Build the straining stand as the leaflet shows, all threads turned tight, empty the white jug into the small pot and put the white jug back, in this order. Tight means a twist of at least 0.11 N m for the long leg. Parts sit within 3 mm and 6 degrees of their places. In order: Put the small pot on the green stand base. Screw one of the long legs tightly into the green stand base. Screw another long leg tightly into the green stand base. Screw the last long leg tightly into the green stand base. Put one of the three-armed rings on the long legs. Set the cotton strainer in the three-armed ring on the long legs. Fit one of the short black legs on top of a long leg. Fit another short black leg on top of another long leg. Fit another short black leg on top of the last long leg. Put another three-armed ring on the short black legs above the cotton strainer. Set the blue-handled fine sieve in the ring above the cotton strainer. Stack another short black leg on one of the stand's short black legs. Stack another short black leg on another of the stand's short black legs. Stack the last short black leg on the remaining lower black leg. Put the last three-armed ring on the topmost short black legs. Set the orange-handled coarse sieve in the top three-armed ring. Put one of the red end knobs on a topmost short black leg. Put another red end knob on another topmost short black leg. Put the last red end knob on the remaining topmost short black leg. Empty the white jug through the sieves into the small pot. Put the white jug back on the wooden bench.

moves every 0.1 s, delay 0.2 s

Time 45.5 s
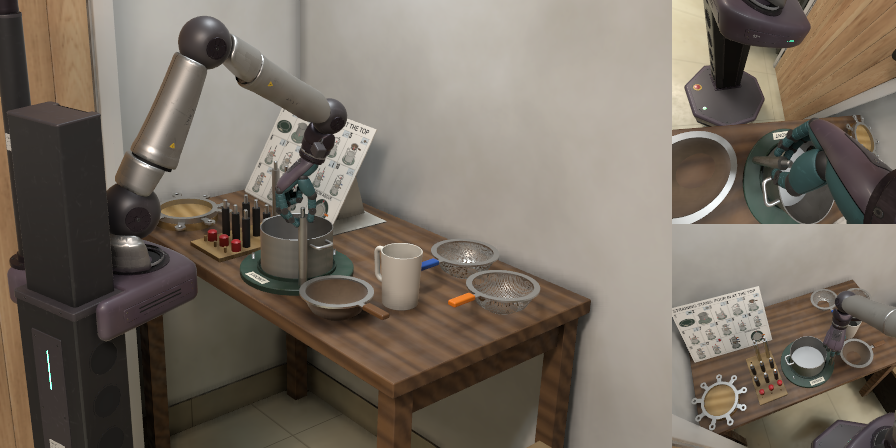C521 R483688743525597499403525504017t515529625i524560625m506562625r490540566l479539559e438584701

R500500501500539499500t500505499i500497499r500500497
R500500502500560499500t501506498m500497499r500500497l500500498
R501500502500572500500t501507498i499497499m500496499l500500498
R502500502501575500500t502508498r500500497l501501498
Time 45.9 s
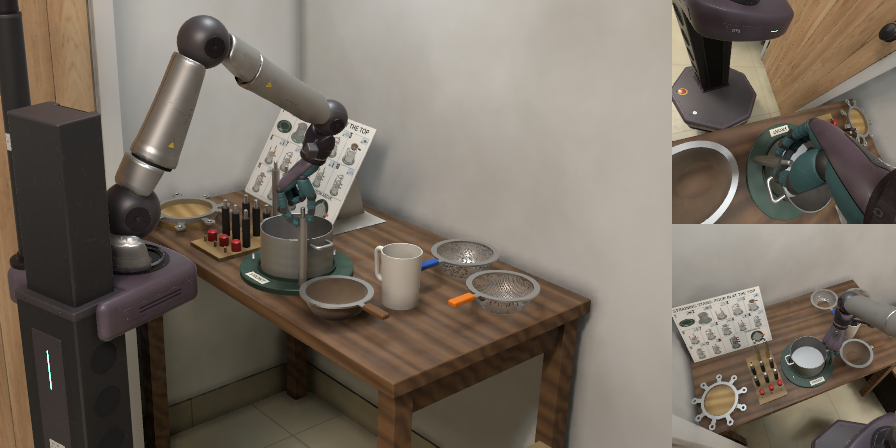C521 R483688743525597492408526528015t514531624i524560625m506562625r490540562l479539556e438584700

R503499501501576500500t502509498i499496499m500495498l501501498
R503499500500576500500t502510498m500494498r500501497l500501498
R503500500500577500500l500501498
R503500499500573499500r500501498
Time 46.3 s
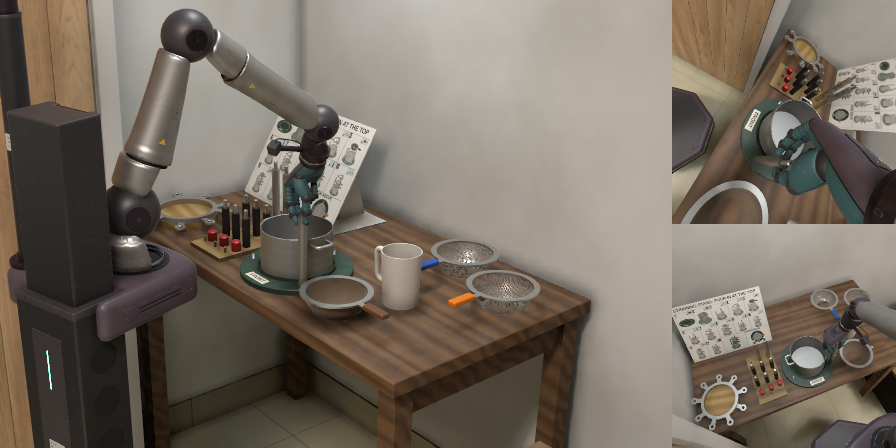C521 R483688743510597476462526589014t515532624i524560625m507562625r490540559l479540553e431580698

R503500498501567499500l500501499
R503500497501562499500
R502500497500558499500t501509497r500501499l500501499
R502500497500555500500
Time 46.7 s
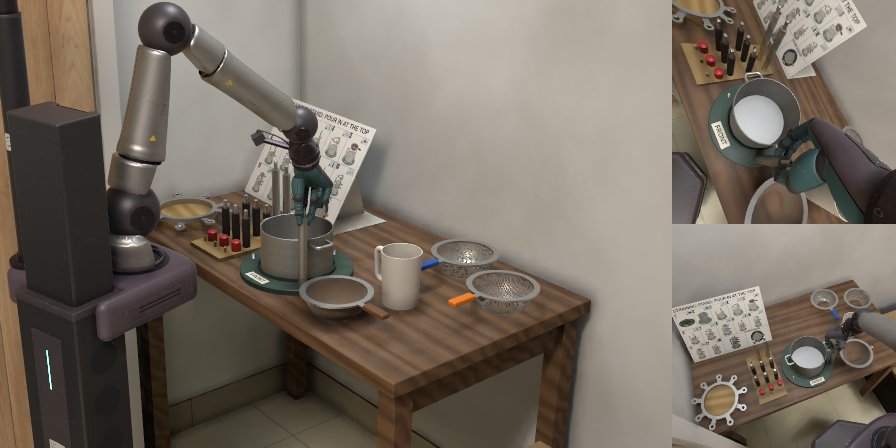C521 R483688743489597476541526587014t516532624i524560625m507562625r490541557l479541552e421577697

R502500497500554500500
R501500496500554500500
R501500496500554500500e481503523
R500500496500557500500
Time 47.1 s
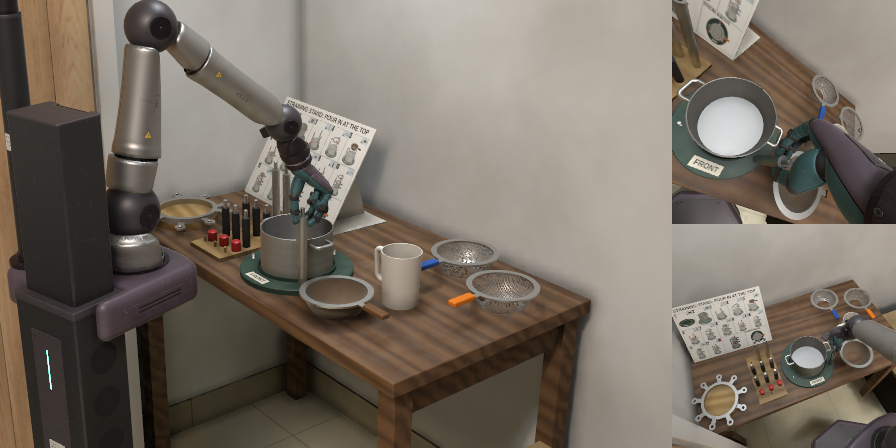C521 R484688743477597488585526545014t516532624i524560625m507562625r490542556l478542551e414576699

R500500496499563500500
R499500495499569500500
R499500495499573500500
R498500495499575500500
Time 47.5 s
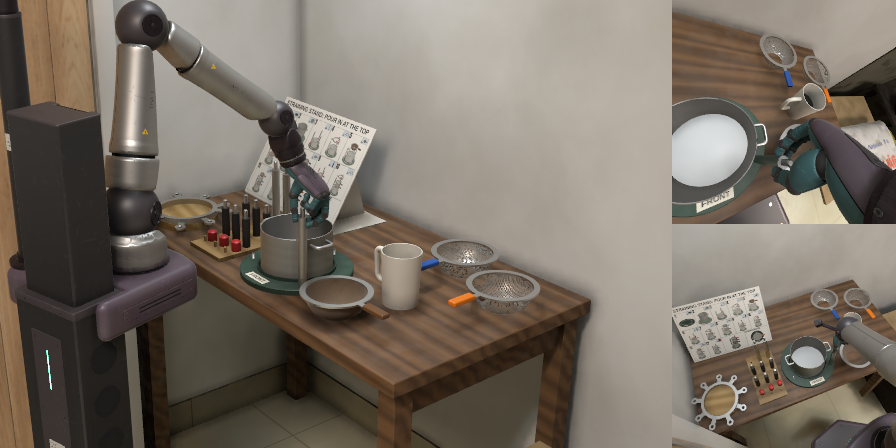C521 R484688743474596505595526481014t516532624i524560625m507562625r490542556l478542551e408578707

R497500496499576500500
R496500497500577500500
R496500497500577500500t499511497r499501499
R496500498500569501500
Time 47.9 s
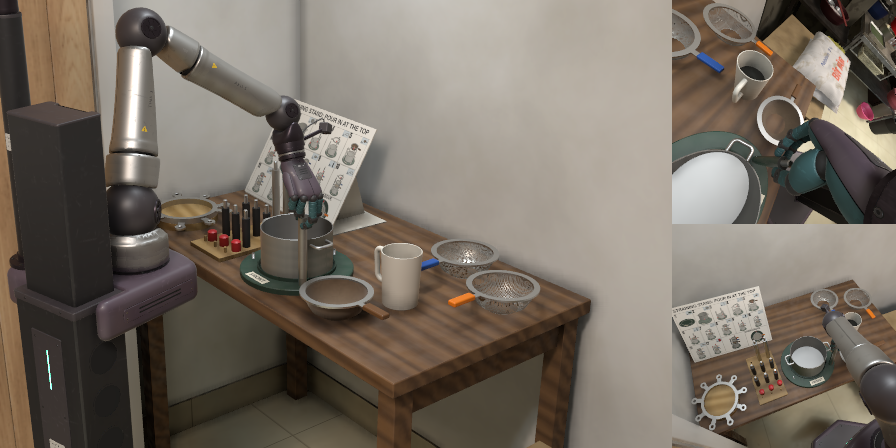C521 R484688743488597522546525415014t516531624i524559625m507561625r490542556l478542551e405584723

R497500499500547501500
hold
hold
hold
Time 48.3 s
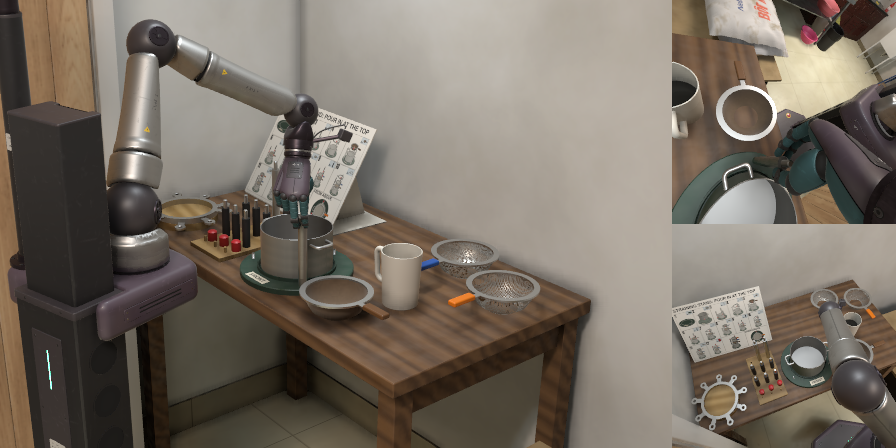C521 R483688743506597524479525405014t514531624i524559625m507561625r490543556l478542551e407591735

hold
Rt501510497i499498499
Rt501504499i500499500m500498499
Rt500499500i500501500m500501500
Rt500498500i500503500m500503500
Rt500498500m500504500
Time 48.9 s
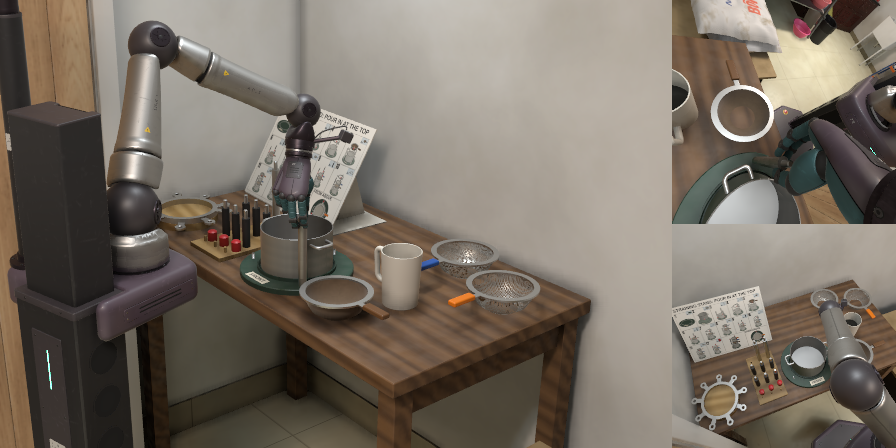C521 R483688743506597524476525406015t515530624i524559625m507561625r490543556l478542551e408592736

hold
R500499499501499500500
R501499499501482500500i500502500m500501500r500500501
R503499499501458500500t500501500r500499502l500499501
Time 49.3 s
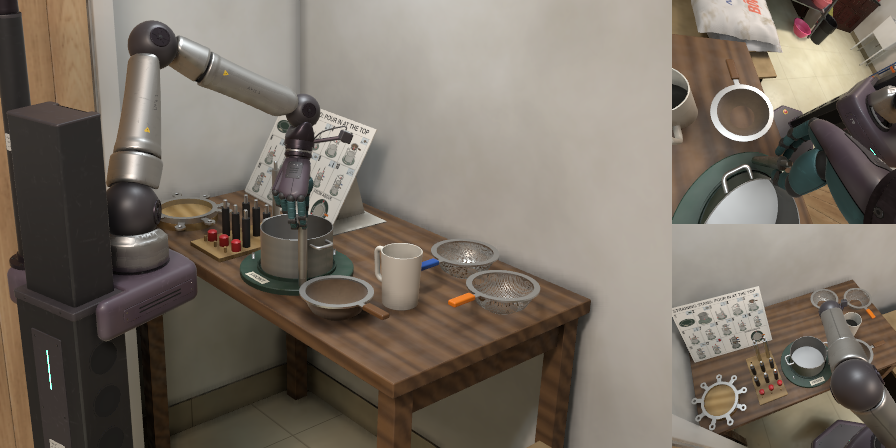C521 R483689743506597524476525406021t515528624i524562625m507564625r490543556l478542551e408592736

R503500499500438500500i500502500r500498506l501498505
R503499500500428500500r500499504l500498504
R503499501500424500500i500501500l501499506
R503499502500423499500r500500502
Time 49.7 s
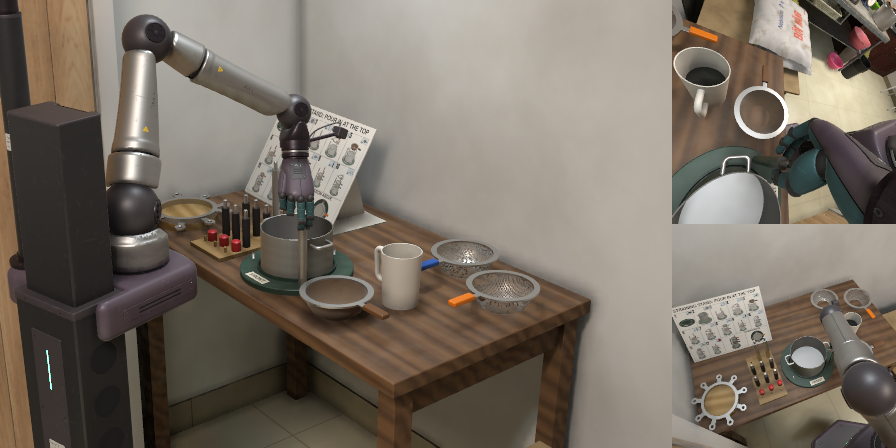C521 R483688743493597525522526406022t515528624i524564625m507565625r490541560l479540554e406588730

R502500502500424499500l501499503
R501500502500426499500r500500502
R500499502500430499500r500500502l500500501
R500498502501436499500r500500502
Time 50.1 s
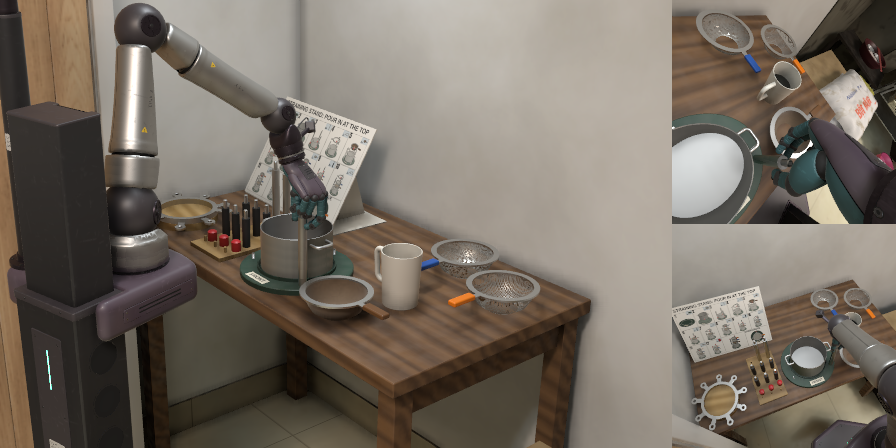C521 R484689743476596511587527458022t515528624i524565625m507565625r490541563l479539559e406581716

R500498501501442499500r500500502
R500499501501445499500
R500499501501447499500r500499501
R499499501501447499500r500499501
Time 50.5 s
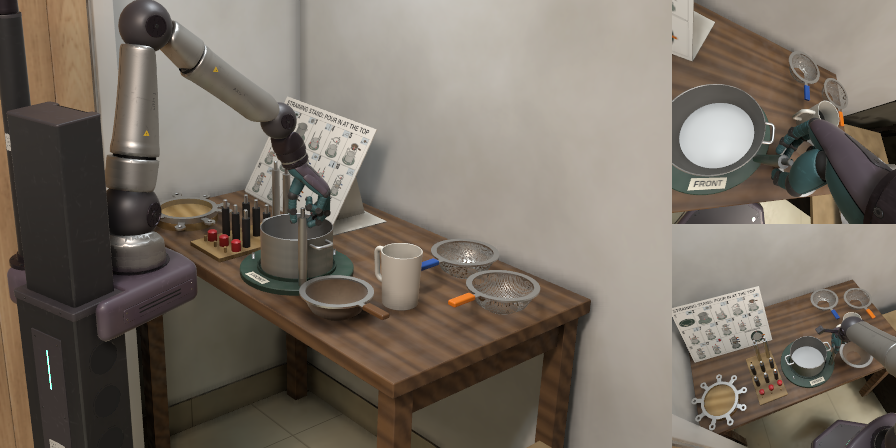C521 R483689743475596492592527528022t515528624i524565625m507565625r490541565l479539559e411577703

R499499501501445500500
R498499500501443500500
R498499500501440500500
R497499500501434500500
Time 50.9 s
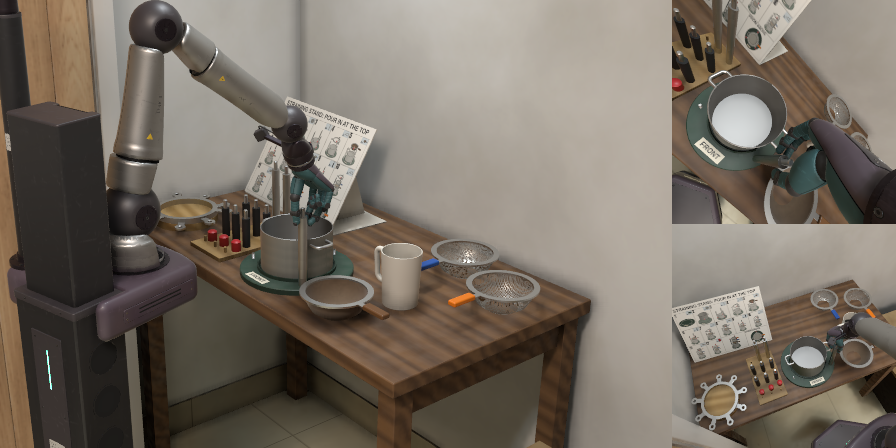C521 R483689743485596478558527577022t515528624i524565625m507565625r490540566l479539559e417576698

R496500500501428500500
R496500499501425501500
R497500498501424501500
R497499497500424501500
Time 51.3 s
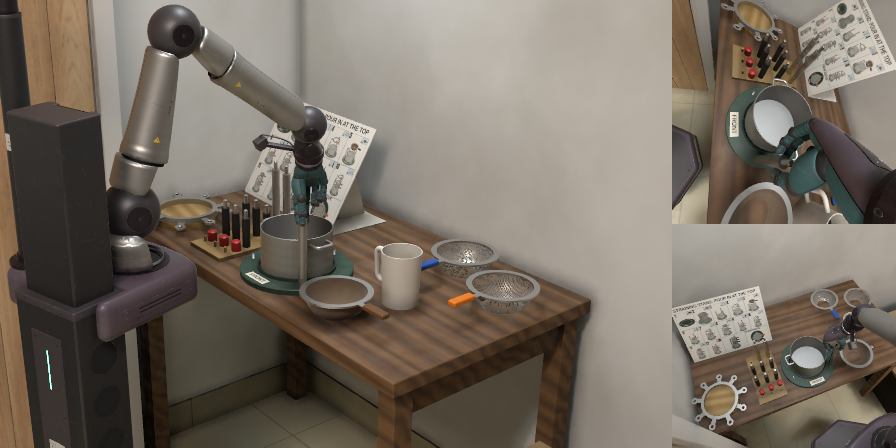C521 R483688743504596474487527596022t515528624i524565625m507565625r490540566l479539559e425578696

R498499496500423500500e524512511
R498500495500423500500
R499500496500433501500
R499500497500456501500
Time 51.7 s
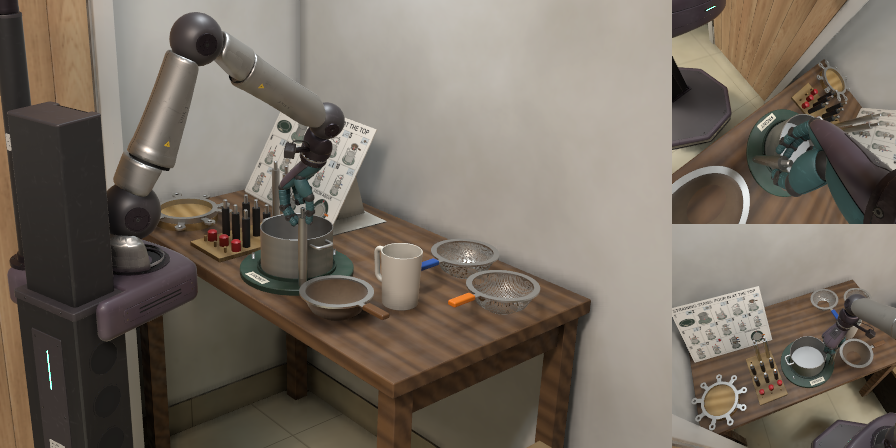C521 R483688743523596487418526550022t515528624i524565625m507565625r490540566l479539559e435582698

hold
R499499499499493500500
hold
hold
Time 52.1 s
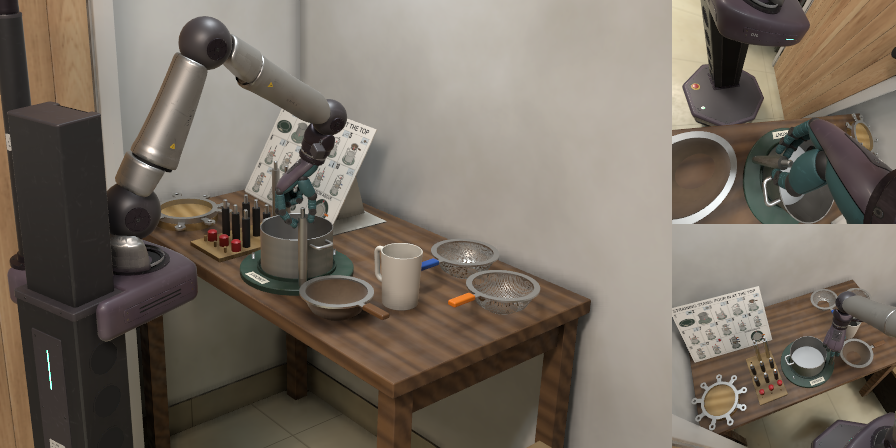C521 R483688743525597500403525505022t515528624i524565625m507565625r490540566l479539559e439584700

R500500499500500500500t500504500i500498500m499497500
Rt500505500i500497500m499496500
Rt500505500i500497500m500496500
Rt500499500i500496501m500496501
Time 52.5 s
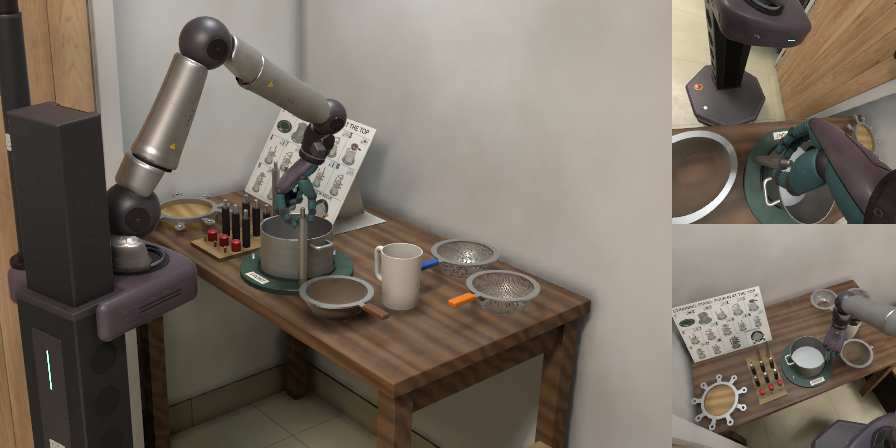C521 R483688743526597499403526504019t515530624i524564625m506564625r490540566l479539559e439584700

Rm500501500
Ri500495500
Rt500507499i500499499m500497499
Rt501511497i499497498m500494498r500501498l500500498
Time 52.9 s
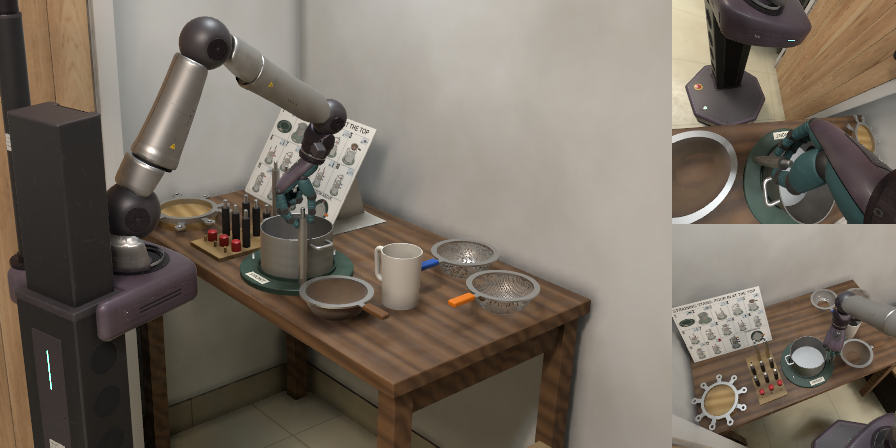C521 R483688743526597499403526504017t515529625i524560626m506562626r490540566l479539559e439584700

R500499499500502500500t501507498i499498499m500496499r500500497
R500499500500520500500t501507498i499497499m500496499r500500497l501500497
R500499501500544500500t501508498m500495498r500500497
R500499502500564500500t501509498i499496499r500500497l501501498
R501499502500573500500r500500497l500500498
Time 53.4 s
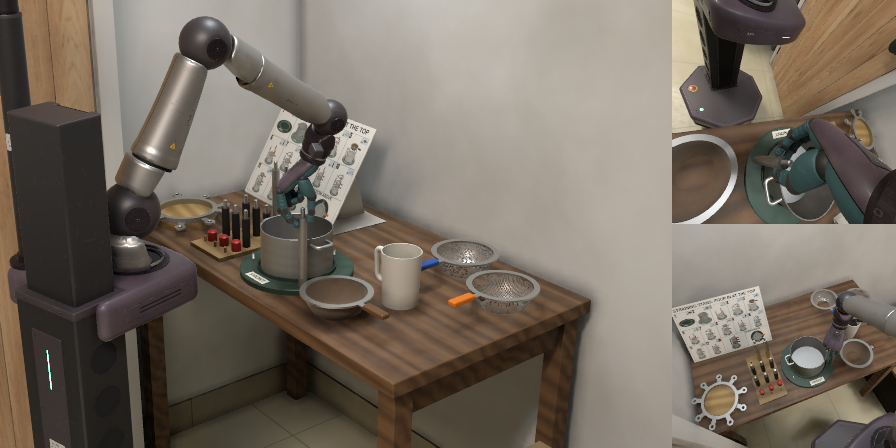C521 R483688743525597496405526515015t515531624i524560625m506562626r490540563l479539557e439584700

R502499502500576499500t501510498m500494498r500500497l500500498
R503499501500576499500t501511497i499496498l500500498
R503500500501576499500t501512496i499495498m499492497r500501497l500501498
R504500499501576499500l500501498
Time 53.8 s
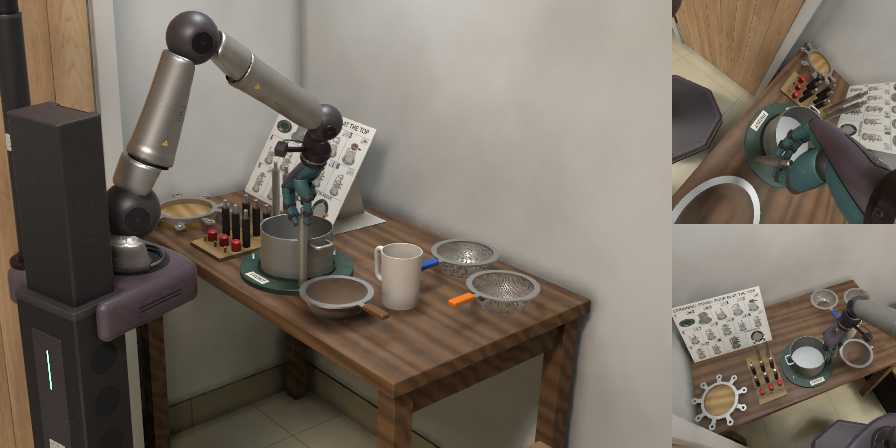C521 R483688743514596478447526581014t515531625i524559625m507562625r490540559l479540554e433581698

R504500499501572499500t501512497
R503499498500566499500r500501499l500501499
R503499497500561499500t500511497m500493497l500501499
R502499497500557500500t500508498i499496499m500494498r500501499
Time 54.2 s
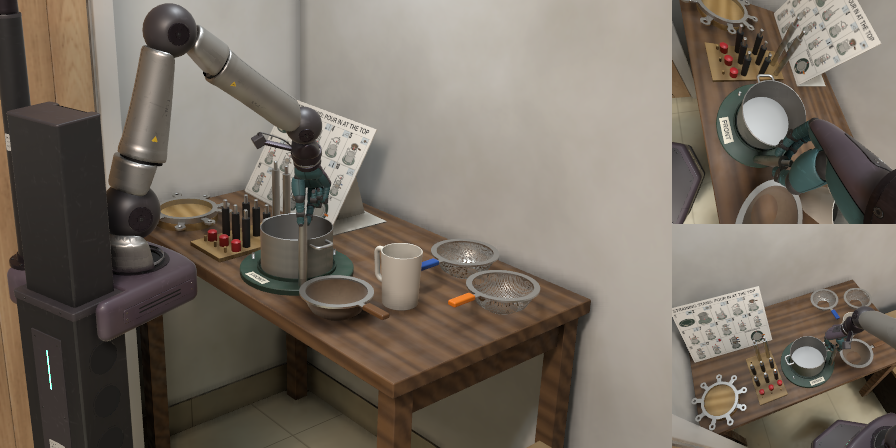C521 R483689744493596475528526592014t515532624i524560625m506562625r490541557l478541552e423578696

R502499497501555500500r499502499
R502500497500554499500t500509498
R501500496500554499500t500508498e480502521
R501500496500554500500
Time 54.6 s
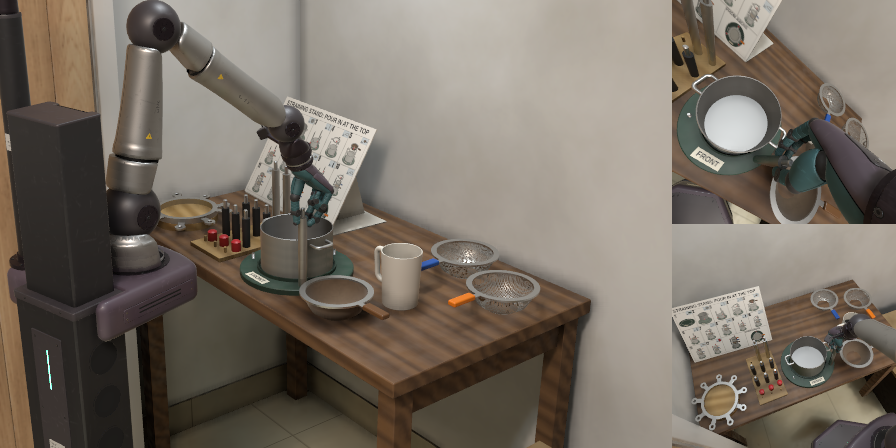C521 R483689743479597485579526555014t515532625i524560625m506562626r490543556l478542551e416576698

R501500496500558500500
R500500495500564500500t499510497m500493497
R499500495499570500500t499512497i499495499m500492497
R498499495499574500500
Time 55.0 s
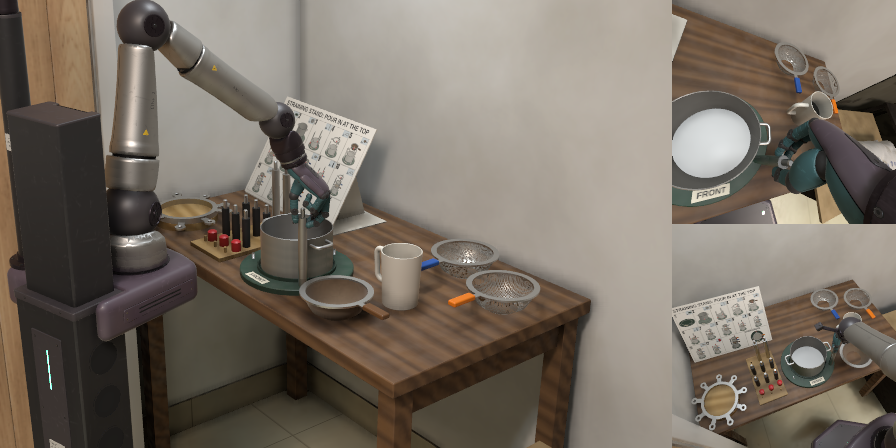C521 R484689743474596501596526497014t515532625i524560625m506561626r489543556l478542551e409577705

R498499495499576500500
R497500495499576500500t500512496i499495498
R496500496500576500500
R496500497500577500500
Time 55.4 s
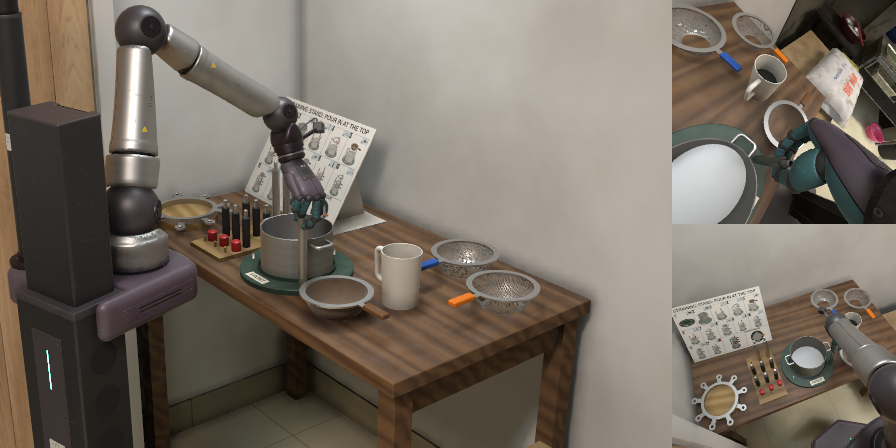C521 R484689743484597520560526425014t515531625i524559626m506561626r489543556l478542551e405582719

R496500498500565501500
R497500499500542501500i500497499m500494497
hold
hold
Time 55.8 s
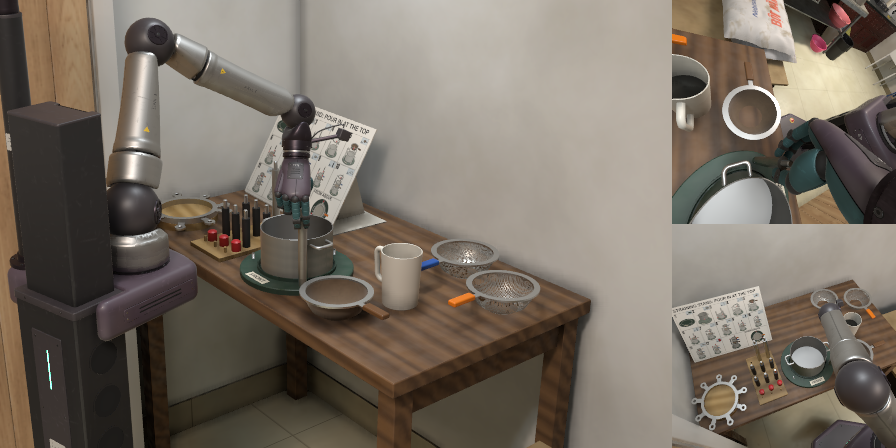C521 R483689743504597525486525404014t515530625i524559625m506560625r489543556l478542551e407590733

hold
R500499499
Rt500511497i499498500m499495498
Rt500504499i500499500m500498499
Rt500499500i500501500m500501500
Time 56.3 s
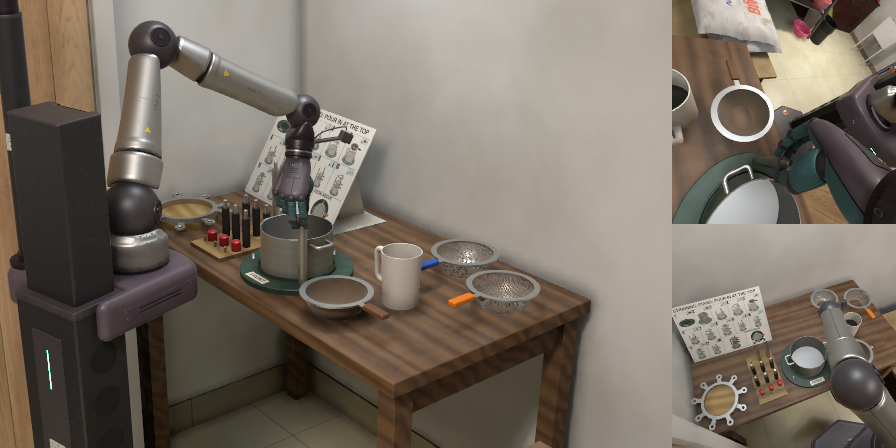C521 R483689743506597524476525406014t515531625i524559625m507560625r489543556l478542551e408592736

Rt500497500i500503500m500503500
Rt500497500i500504500m500504500
R500500499501500500500
Ri500503500m500502500
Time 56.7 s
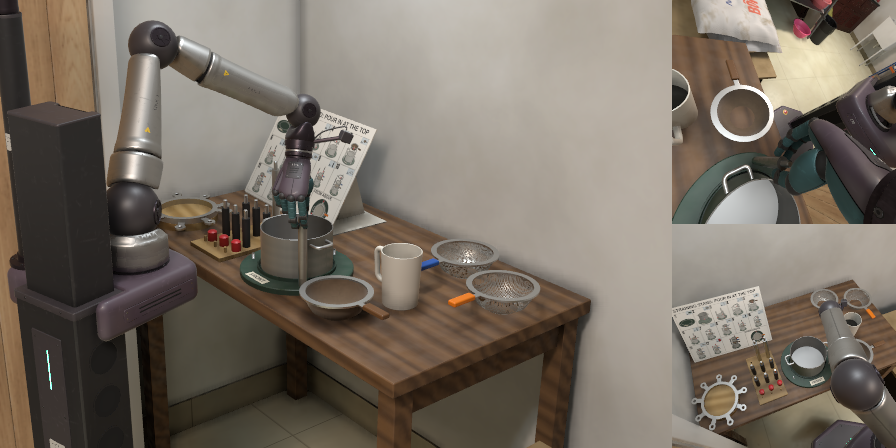C521 R483689743506597524476525406018t515528625i524560625m506561625r489543556l478542551e408592736

Rt500501500r500500503l500499501
R500500499500497500500m500501500r500498506l501498505
R501500499500477500500r501496505l501499504
R502499499500454500500r500498505l501498504
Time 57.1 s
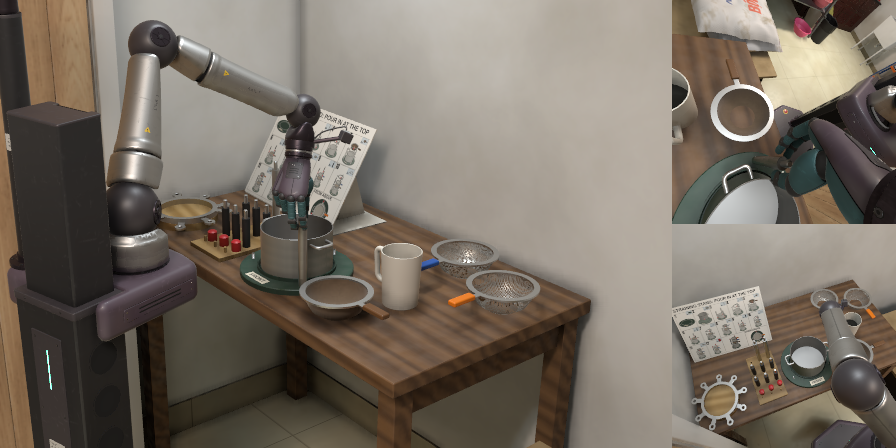C521 R483689743506597525476525406023t515527625i524564625m506565625r490543558l478541552e408592735

R503499499500435500500i499501500r500501503l500499504
R503499500500427500500r500501503l500499504
R503500501500424500500r500500502l500500502
R502500502500423500500
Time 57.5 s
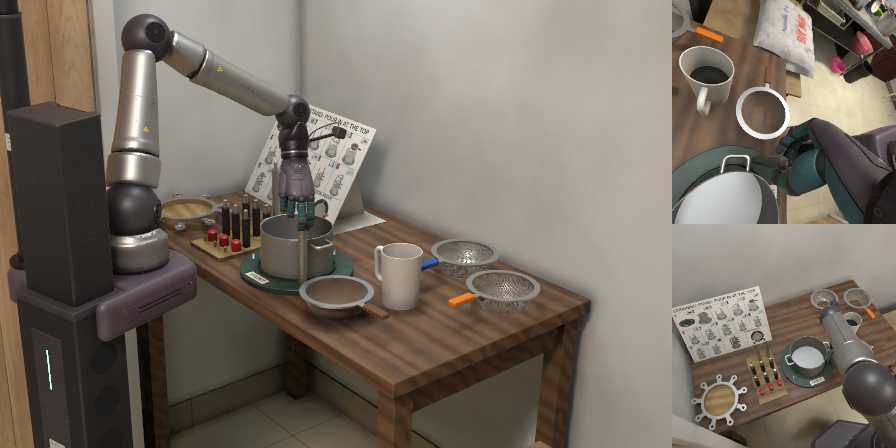C521 R483689743493597525526526407023t515528625i524565625m506565625r490541564l478539558e406588730

R502499503500424500500r500499501
R501499503501426499500l501500501
R501499502501431499500
R500499501501438499500
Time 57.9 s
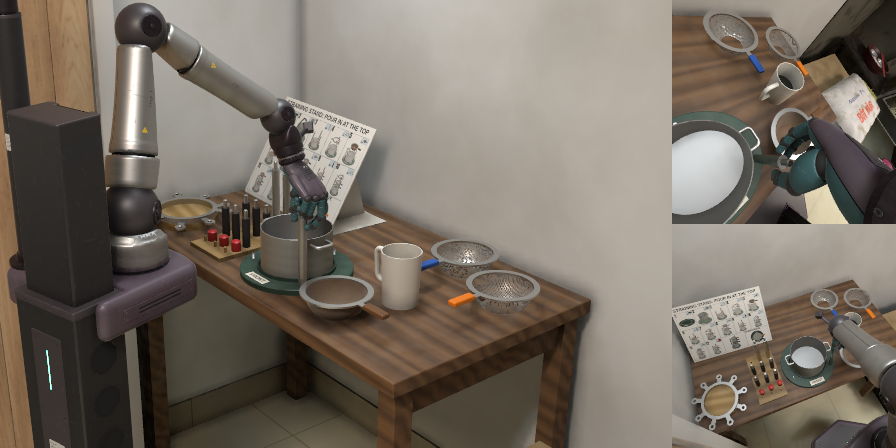C521 R483689743475596509588527462023t515528625i523565625m506565625r490540566l478539559e406580715

R500498501501443499500
R500498501501445499500
R500499501501446499500
R499499501501447499500
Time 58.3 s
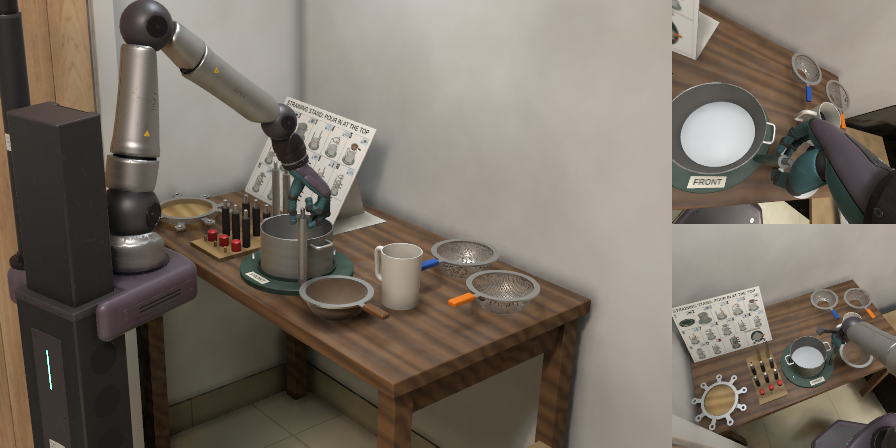C521 R483689743475596491591527531023t515528625i523565625m506565625r490540566l479539560e411577703

R498499501501445499500
R498499500501443500500
R498499500501439500500
R497499500501433500500
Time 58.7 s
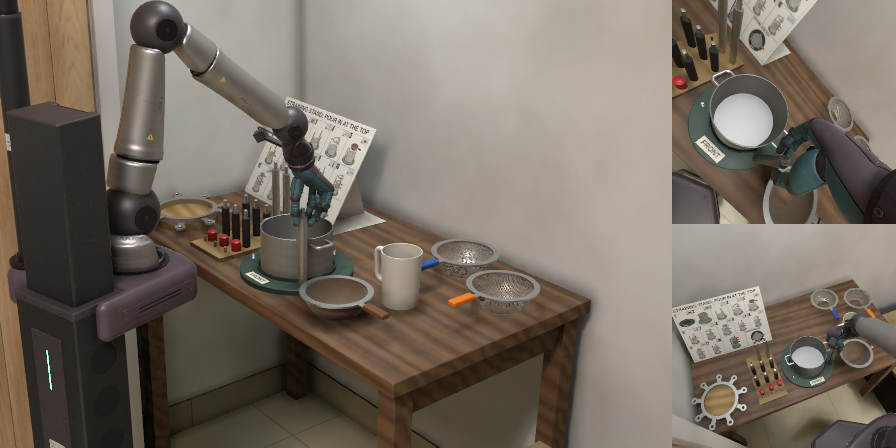C521 R483689743486596478556526579023t515528625i523565625m506565625r490540566l479539560e417577697

R496500500501427500500
R496500499501424501500
R497500498500423501500
R498499497500424501500
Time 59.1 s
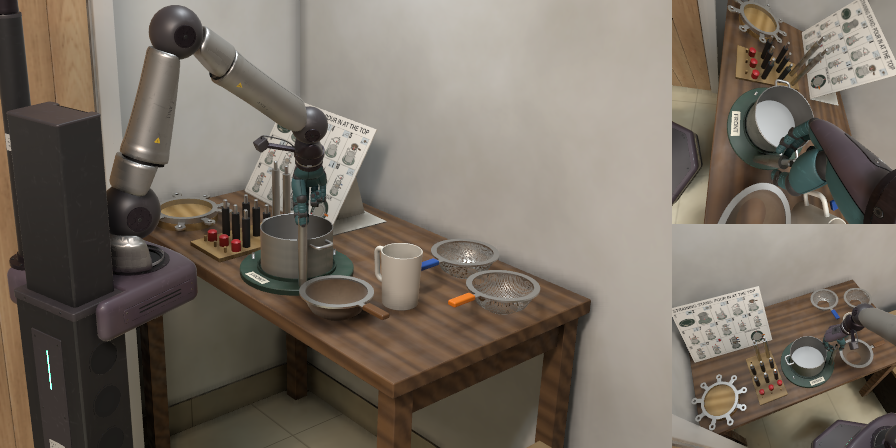C521 R483689743506596474483526595023t515528625i523565625m506565625r490540566l479539560e426578696

R498499496500424501500e523511511
R498499495500424501500
R498500496500437501500
R499500497500460500500
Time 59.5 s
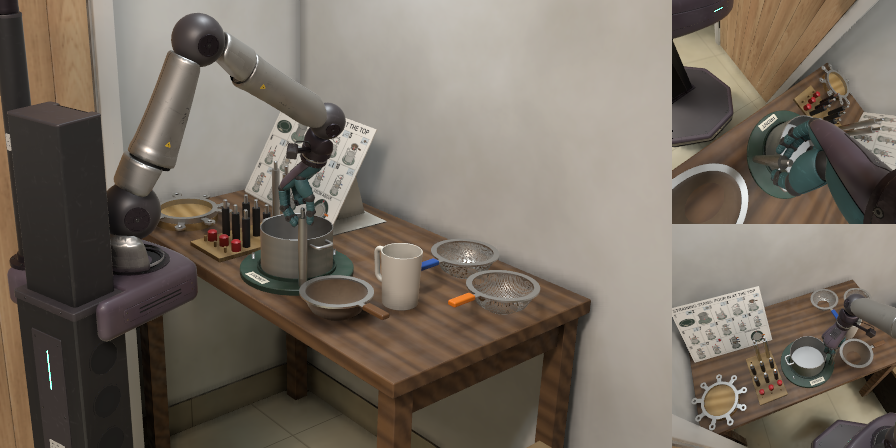C521 R483689743523597488415526547023t515528625i523565625m506565625r490540566l479539560e436582698

hold
hold
hold
hold
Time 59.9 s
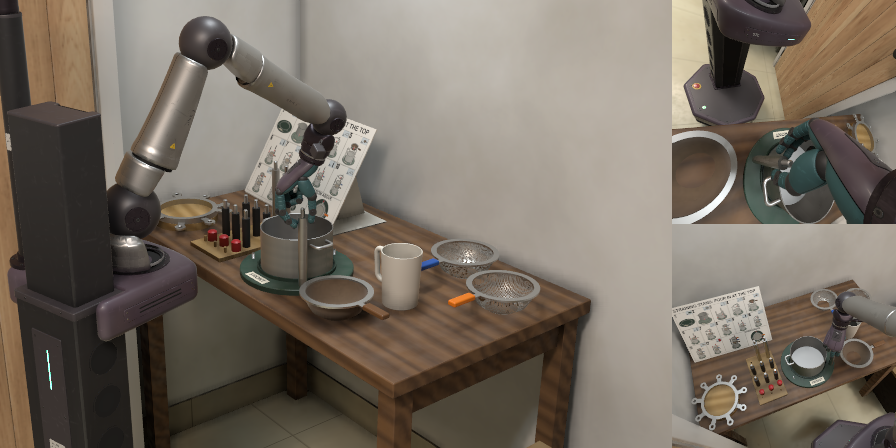C521 R483689743526597500403526504023t515528625i523565625m506565625r490540566l479539560e439584700

Rt500507500i500495500m500495500
hold
Rt500507499i500495500m500495500
Rt500501499i500495500m500499500
Rt501509498i500497499m500497499l500500499
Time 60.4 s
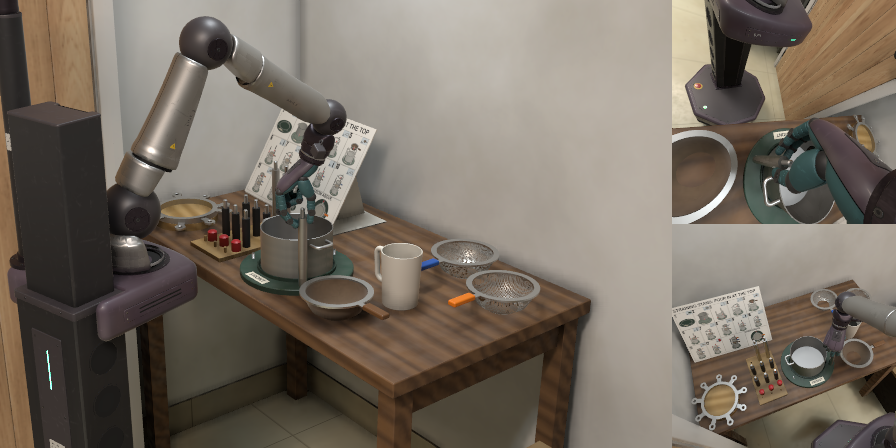C521 R483689743526597500403526504016t515531625i523562625m506562625r490540566l479539560e439584700

Rt502520494i499493497m499492496r500501498l500500498
Rt503528489i498490495m499488494r500500497l501500497
Rt502523492i498492497m499490495r500500497
R499499500500504500500r500500497l501501497
R499499501500525500500m500489495r500500497
R500499502500549500500t503524491i499491497r500500497l500500498
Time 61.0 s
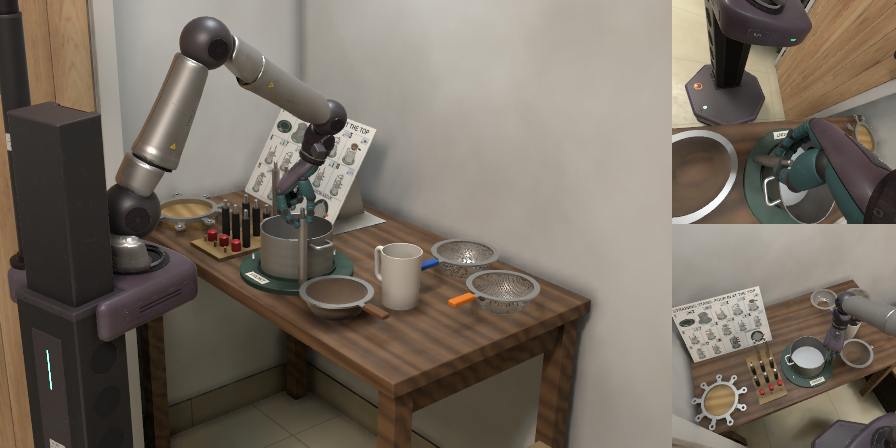C521 R483689743526597500403526504013t515533625i523559625m506562625r490540563l479539557e439584700

R500500502500566500500t503526489i499489496m500487494r500500497l500500498
R501500502500573500500l500500498
R502500502500576500500t503528489i498489496m499486494r500501497l500501498
R503499501500576499500t504529488i497489496
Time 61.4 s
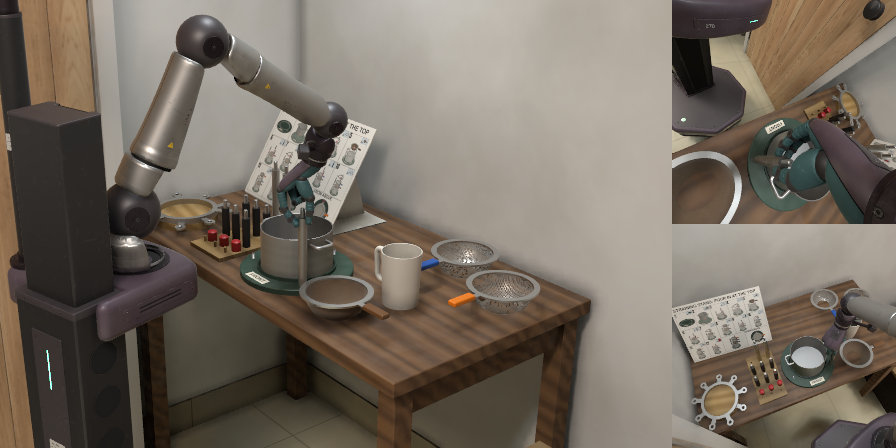C521 R483689743523597488415526545013t515533625i524559625m506562625r490540560l479539554e437583699

R503499500500577499500l500501499
R504499500500575499500r499501499l500501499
R504500499500571499500i498488495m500485493
R503500498500565499500
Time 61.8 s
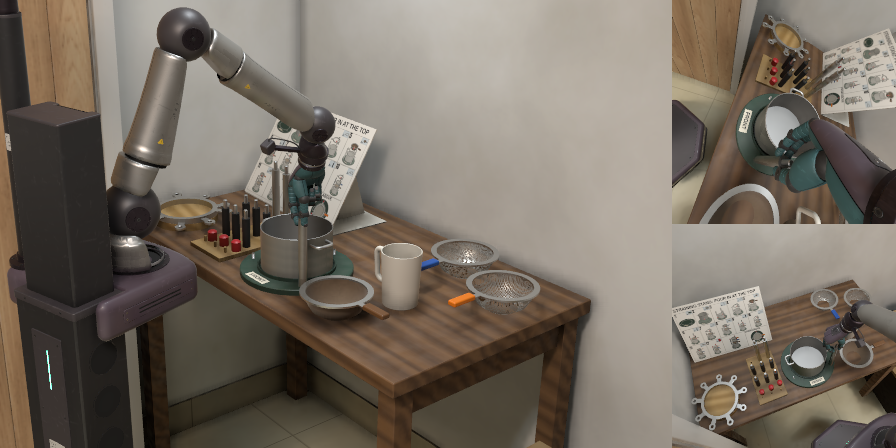C521 R483689743505597474481526595012t515533625i523559625m506562625r490541557l479540552e428579696

R503499498500560499500t503529488r500502499l500501499
R502499497500557500500
R502499497500554500500
R502500497500554500500
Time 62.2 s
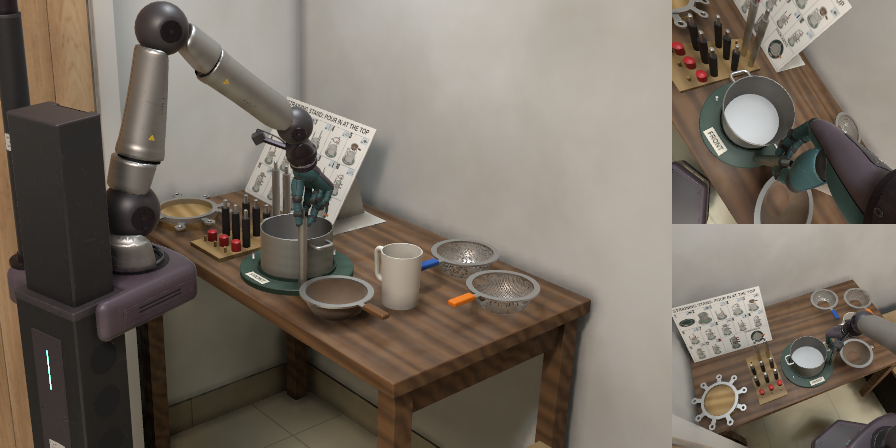C521 R483689743486597478554526580012t515533625i523560625m506562625r490542556l478541551e419577697

R502500496500554500500
R501499496500555500500e482504525
R501500496500559500500
R500500495500565500500
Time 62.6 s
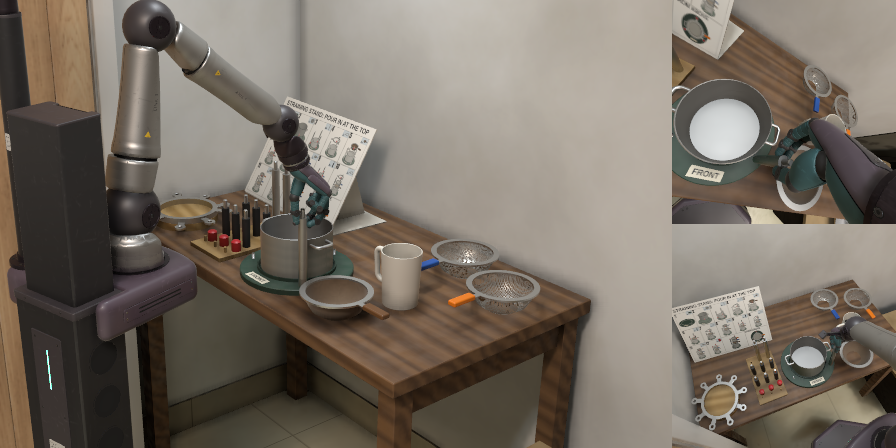C521 R483689743476597491591526533012t515533625i523560625m506562625r490543556l478542551e412576701

R499499495499571500500
R499499495499574500500
R498499495500576500500
R497499495500577500500
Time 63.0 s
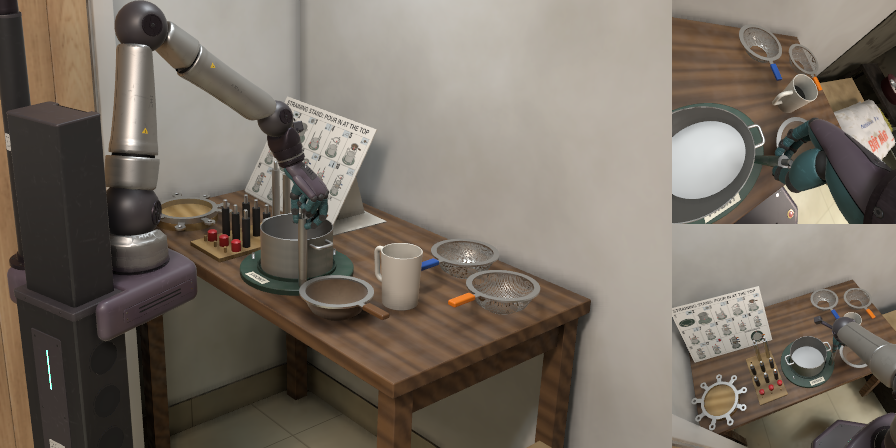C521 R484689743476597510590526464012t515533625i523560625m506562625r490543556l478542551e407579712

R497500496500577501500
R496500496501577501500
R496500497501562501500i498490497
R496500498501538502500t510530488
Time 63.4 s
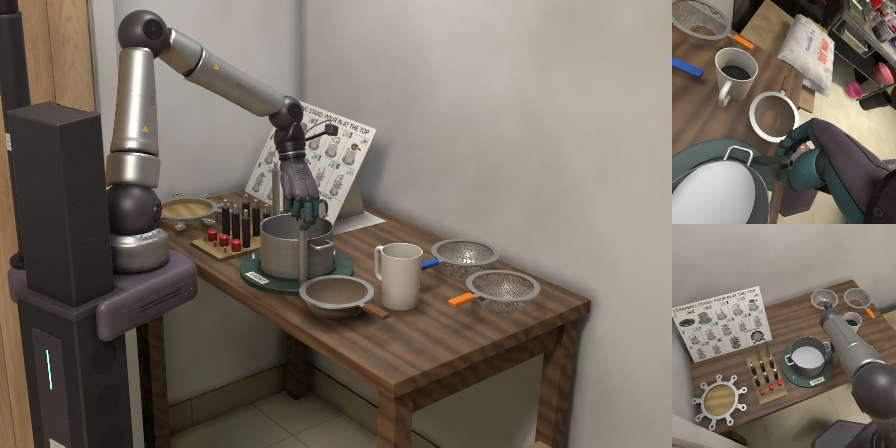C521 R484689743493597524529525408012t512533624i523558624m507562625r490543556l478542551e405587728

hold
Rt515530488i499493497m498483492
hold
hold
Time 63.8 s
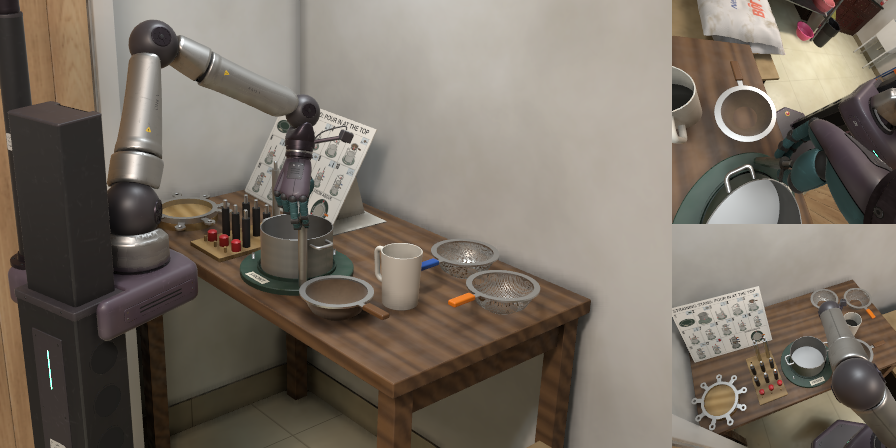C521 R484689743507597524477525406011t507533624i523556624m507562625r490543556l478542551e408592735

Rt510521493i498494498m499490496
Rt502506499i499498500m500497499
Rt499499500i500501500m501502500
Rt499497500i500503500m501505500
R500500499t500495499i500505499m500507500
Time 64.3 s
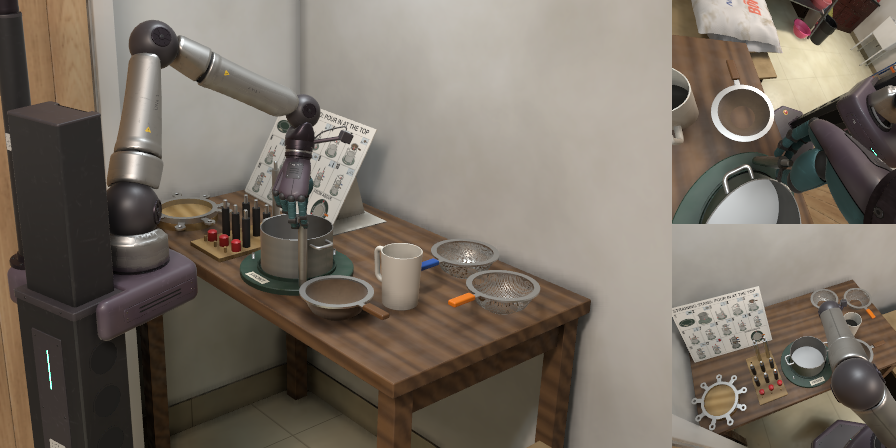C521 R483689743506597524476525406012t509532625i524558625m506560625r490543556l478542551e408592735

Rt504495499i500508500r500499502l500499501
Rt505497500i499505501m500501501r500498506l501498505
Rt505499500r500499504l501497505
Rt503501500m500499500r500499506l501499505
